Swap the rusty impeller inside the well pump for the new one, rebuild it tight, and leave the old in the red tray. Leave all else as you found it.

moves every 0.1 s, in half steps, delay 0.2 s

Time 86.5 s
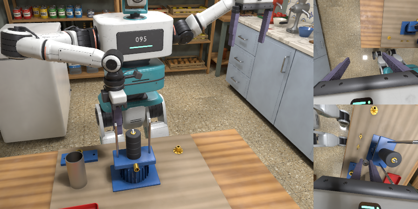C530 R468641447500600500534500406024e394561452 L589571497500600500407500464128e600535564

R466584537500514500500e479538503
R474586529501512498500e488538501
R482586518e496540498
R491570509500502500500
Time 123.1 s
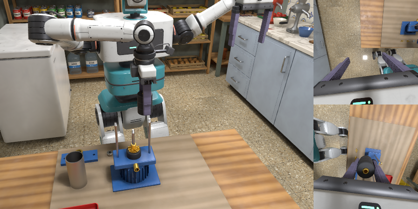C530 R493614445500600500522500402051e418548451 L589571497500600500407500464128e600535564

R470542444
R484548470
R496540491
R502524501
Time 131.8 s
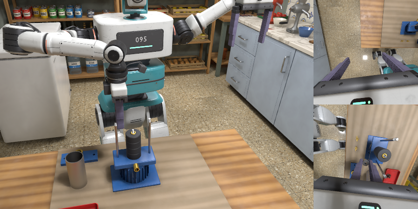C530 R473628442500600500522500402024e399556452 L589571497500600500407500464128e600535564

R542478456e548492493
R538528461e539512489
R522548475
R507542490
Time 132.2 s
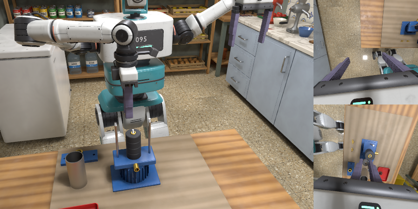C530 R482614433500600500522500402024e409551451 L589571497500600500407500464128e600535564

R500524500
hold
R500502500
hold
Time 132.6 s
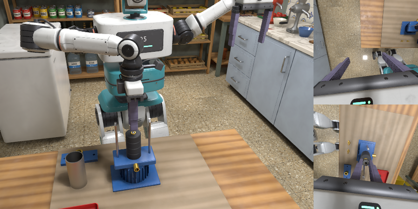C530 R485622430500600500522500402024e412554449 L589571497500600500407500464128e600535564

hold
R499504502
R500508500
R500514500
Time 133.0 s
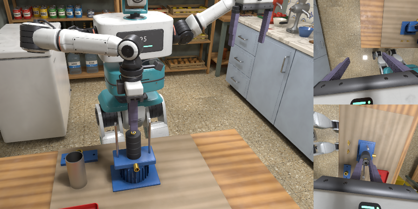C530 R485622430500600500522500402024e412554449 L589571497500600500407500464128e600535564

R500518500
R500514500
hold
hold
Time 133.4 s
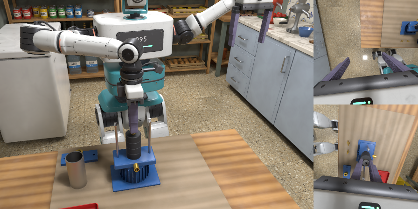C530 R485625430500600500522500402024e412556448 L589571497500600500407500464128e600535564

R500500500501500498510
R500500500501500498504
R492500498
R476500495
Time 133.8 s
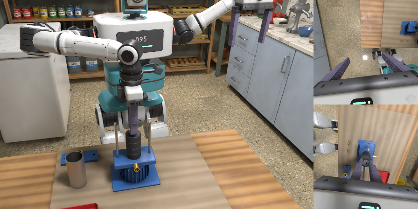C530 R485626430500600500522500402025e412556448 L589571497500600500407500464128e600535564

R470500489
R476500486
R513500493
R564500510
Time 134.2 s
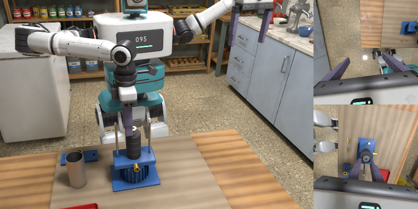C530 R480626428501600500522500402032e408556449 L589571497500600500407500464128e600535564

R579500522
R546500521
R485500512498502499500e482490504
R428498493
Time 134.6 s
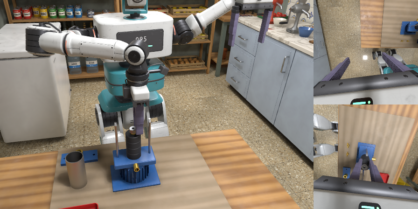C530 R490626431500600500522500403028e416556448 L590571497500600500407500464128e600535564

R423500479
R458500481
R517500488
R572500507
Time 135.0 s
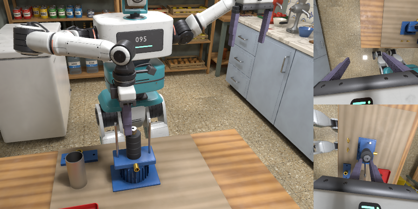C530 R479626429501600499521499402028e407556449 L589571497500600500407500464128e600535564

R580500520
R542500519
R482502513
R428500493
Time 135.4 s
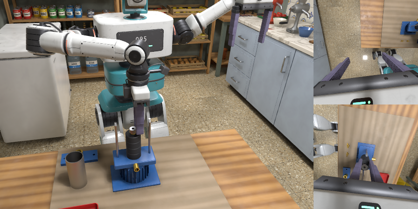C530 R491626431500600500522500402028e416556448 L590571497500600500407500464128e600535564

R420500480e432500510
R458500481
R520498488
R573502506
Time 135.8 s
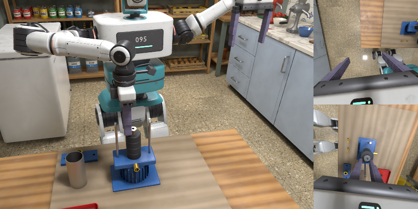C530 R479626429501600500521499402028e407556449 L589571497500600500407500464128e600535564

R578502519
R542500519
R482500513
R427500494
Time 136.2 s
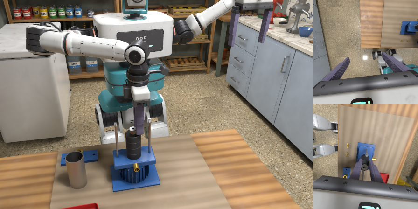C530 R491626431500600500522500402028e416556448 L590571497500600500407500464128e600535564

R421500478
R456500480
R517500488
R572502507e572490491
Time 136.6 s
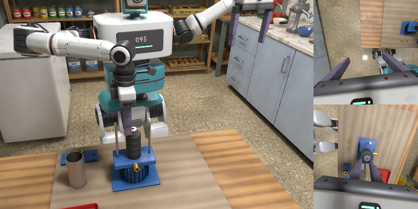C530 R479626429501600500521499402028e407557449 L589571497500600500407500464128e600535564

R580502520
R542500519
R482500513
R427500494
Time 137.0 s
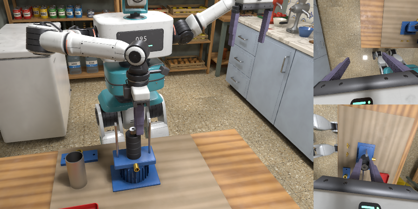C530 R491626431500600500522500402028e416556448 L590571497500600500407500464128e600535564

R421500478
R456500480
R517500488
R572502507
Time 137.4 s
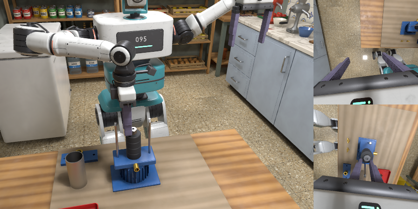C530 R479626429501600499521499402028e407556449 L589571497500600500407500464128e600535564

R580502520
R542500519e533488501
R482500513
R427498494
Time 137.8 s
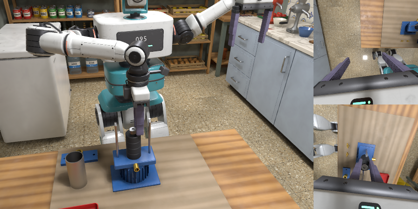C530 R491627431500600500522500402028e416557447 L590571497500600500407500464128e600535564

R420500480
R458500481
R517500488
R573500506
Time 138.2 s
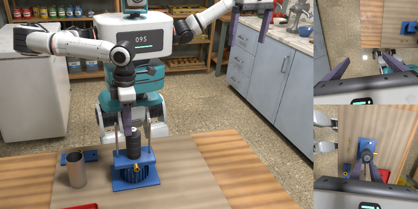C530 R479627429501600500521499402028e407556449 L589571497500600500407500464128e600535564

R578500519
R540500518
R481502511
R430500492
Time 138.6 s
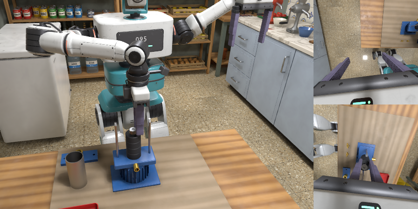C530 R490626431500600500522500402028e416556448 L590571497500600500407500464128e600535564

R427500481e435500510
R460500482
R516498490
R568502507
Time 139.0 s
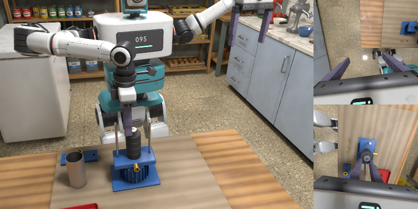C530 R479627429501600500521499402028e407556449 L589571497500600500407500464128e600535564

R573502519
R540500518
R484500510
R432500493
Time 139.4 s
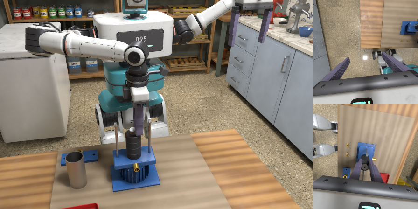C530 R490627431500600500521500402028e416556448 L590571497500600500407500464128e600535564

R425500480
R457500483
R516500490
R570500508e569490492
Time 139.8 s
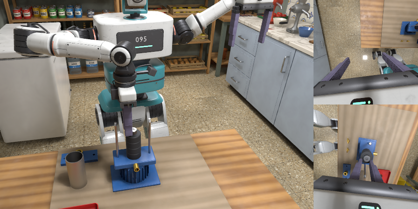C530 R479627429501600500521499402028e407557449 L589571497500600500407500464128e600535564

R564500515
R510500503
R474500498
R477500497
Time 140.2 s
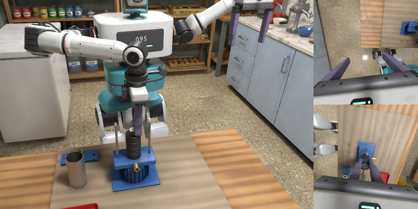C530 R488627430500600500522500402028e415556448 L590571497500600500407500464128e600535564

hold
hold
hold
R498500499500500500472
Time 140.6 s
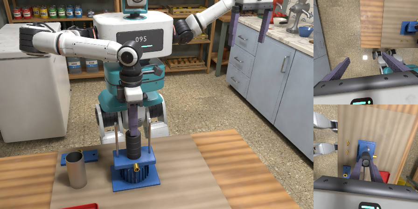C530 R485627430500600500521500402028e412556448 L589571497500600500407500464128e600535564

R500500500
hold
hold
hold
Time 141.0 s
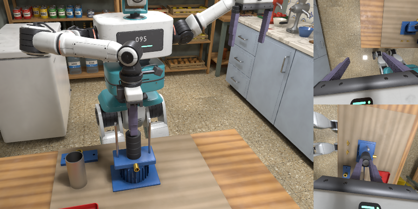C530 R485627430500600500521500402025e412556448 L589571497500600500407500464128e600535564

hold
R500500500500522500500
R500500500500564500500
R500500500500596500500
R500500500500604500500e504482506
R500500500500582500500
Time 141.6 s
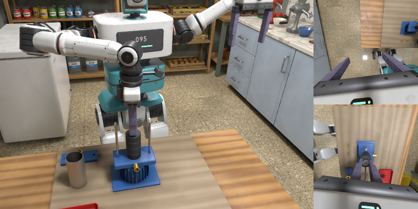C530 R485627430500600500500500400025e412556448 L589571497500600500407500464128e600535564

R500500500500542500500
hold
hold
R500500500500502500511
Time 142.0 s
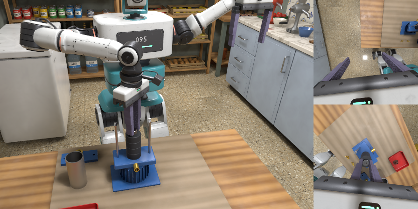C530 R485627430500600500448500415024e412553449 L589571497500600500407500464128e600535564

hold
hold
hold
hold
hold
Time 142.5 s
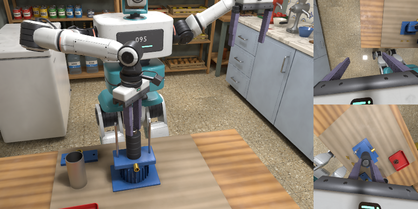C530 R485627430500600500447500415035e412553449 L589571497500600500407500464128e600535564

R500494500
R499466502
R497438501500498500540
R484434496500488500540
R463446493500478500540
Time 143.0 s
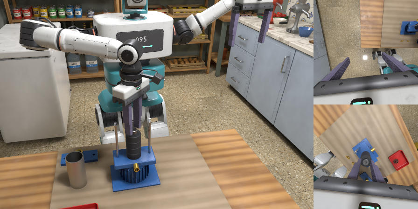C530 R485624430500600500446500416035e412552450 L589571497500600500407500464128e600535564

R442468486500472500540
R427492485500470500540
R419512484500470500528
R419526484502472501500e432520515
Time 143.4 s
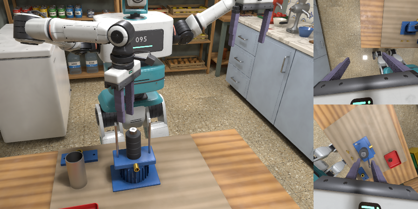C530 R477612428500600500459500409052e406549452 L589571497500600500407500464128e600535564

R428536484501470503500
R439542487499468502500
R439552487500468500500
R431560485500468500500
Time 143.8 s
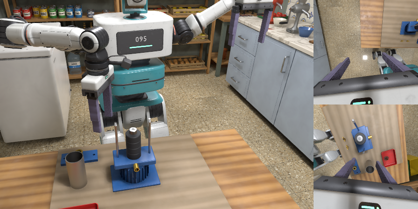C530 R460617425500600500481500402080e391554455 L589571497500600500407500464128e600535564

R429564484500468500500
R431562485500468500500
R441552488501472503500
R455540491499480502500
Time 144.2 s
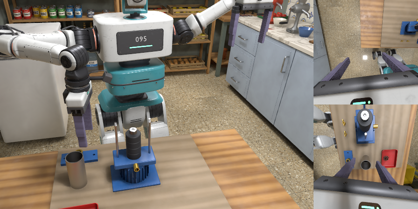C530 R445630422501600500506500400080e379562459 L589571497500600500407500464128e600535564

R476522495500490500500
R492508498500496500500
R500500500
hold
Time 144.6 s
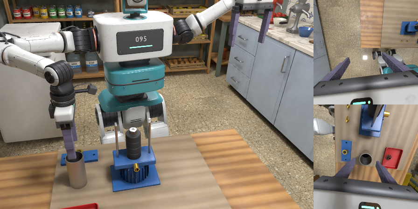C530 R435639420500600500521500402080e373567463 L589571497500600500407500464128e600535564

hold
hold
R500522500
R500546500
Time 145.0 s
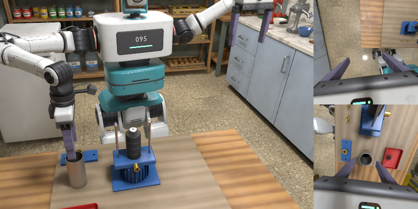C530 R435639420500600500522500402080e373568463 L589571497500600500407500464128e600535564

R500556500e504508496
R500554500
R502540501
R502526501
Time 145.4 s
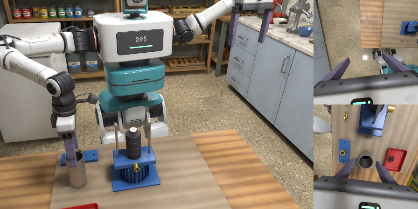C530 R435648420500600500522500402080e374569462 L589571497500600500407500464128e600535564

R500512500
hold
hold
R500500500500500500460
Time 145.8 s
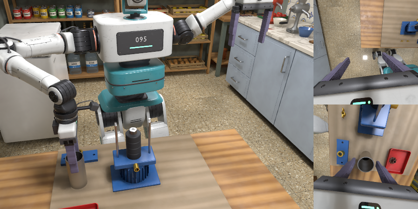C530 R435653421500600500522500402080e374571462 L589571497500600500407500464128e600535564

R500500500500500500460
R500500500500500500460
hold
R500500500500500500460
R500500500500500500460
R500500500500500500490
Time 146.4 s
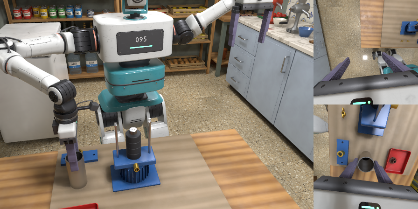C530 R435653420500600500522500402059e374571462 L589571497500600500407500464128e600535564

R500500500500500500490
R500500500500500500490
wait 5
R500486500
R502468501
R512436506
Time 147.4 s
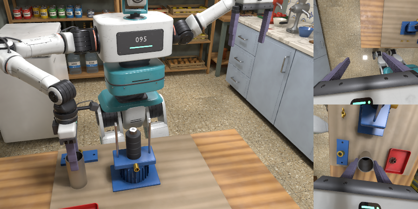C530 R435653421500600500522500402059e374571462 L589571497500600500407500464128e600535564

R526408515
R541402525
R553408533
R556412535e533456488
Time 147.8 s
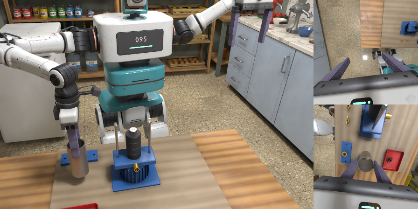C530 R439638423500600500522500402059e374567462 L589571497500600500407500464128e600535564

R556412535e538454488
R556412535e541454489
R558412536e545452491
R558412536e548452493
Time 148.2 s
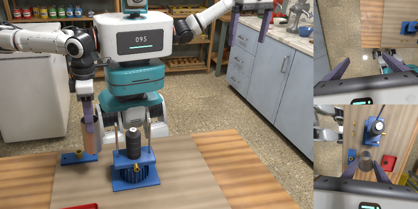C530 R451619430500600500522500402059e381559459 L589571497500600500407500464128e600535564

R557414533e549452496
R558414532e555452498
R562418524e561452499
R572438496e574462495
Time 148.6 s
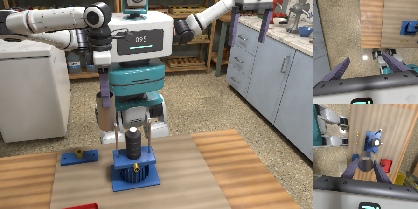C530 R464600438500600500522500402059e392548457 L589571497500600500407500464128e600535564

R578464465e586478490
R567506451e573500485
R550538454e551516483
R525548472e522518487
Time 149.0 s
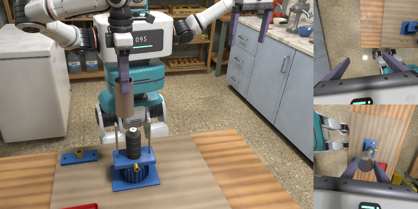C530 R480589435500600501522501402059e408540456 L589571497500600500407500464128e600535564

R507542490
R498522499
hold
R500498500
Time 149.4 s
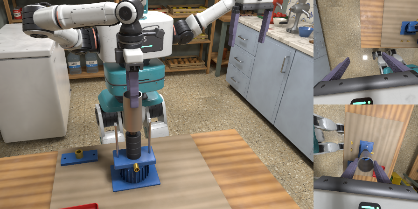C530 R485599430500600500522500402059e415543453 L589571497500600500407500464128e600535564

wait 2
R499502502
R499506502
R498514499
R498522499
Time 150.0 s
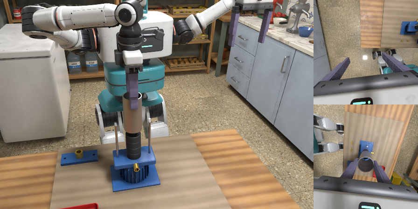C530 R485599430500600500522500402059e414544453 L589571497500600500407500464128e600535564

R499528502
R501530503
R500540500
R500550500
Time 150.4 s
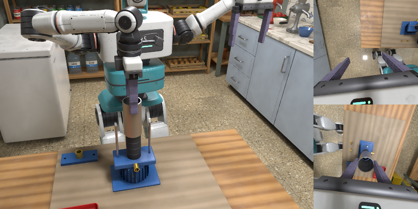C530 R485604430500600500522500402059e413546452 L589571497500600500407500464128e600535564

R500556500
R500556500
R499554502
R499550502
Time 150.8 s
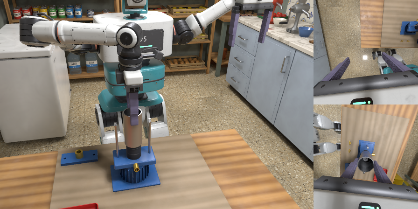C530 R485615430500600500522500402059e412551450 L589571497500600500407500464128e600535564

R500538500
R500524500e504506497
R500508500e502496501
hold
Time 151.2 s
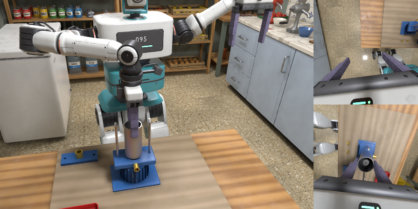C530 R485627430500600500522500402059e412556448 L589571497500600500407500464128e600535564

hold
R500502500500500500511
hold
hold
hold
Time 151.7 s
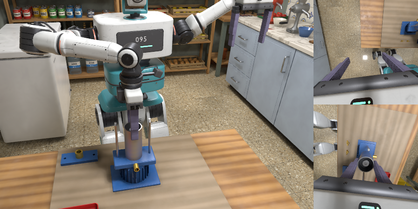C530 R485628430500600500522500402059e412556448 L589571497500600500407500464128e600535564

R500496500
R500478500
R500456500
R500442500
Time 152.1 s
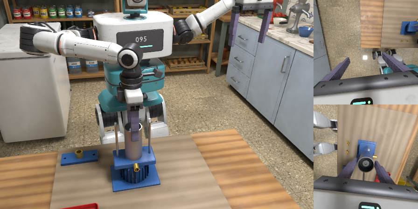C530 R485628430500600500522500402070e412556448 L589571497500600500407500464128e600535564

R495438502500500500478
R474438512
R447446520
R422470530
